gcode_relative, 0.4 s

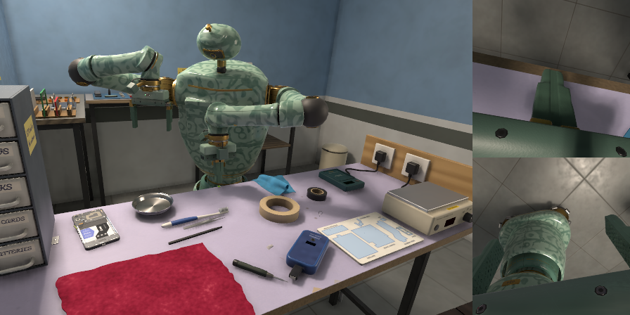R 411 -184 176, 0 -1 -100, 1 -100 1, 110. L 450 60 23, 9 6 -99, -58 81 -1, 0. Base. Camera 1306 235 419, -93 -13 -34, -15 99 5

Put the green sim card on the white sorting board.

T2 G91 G1 X-4.3 Y-2.0 Z-1.9 A-2.8 B3.7 C-0.5 S0.0
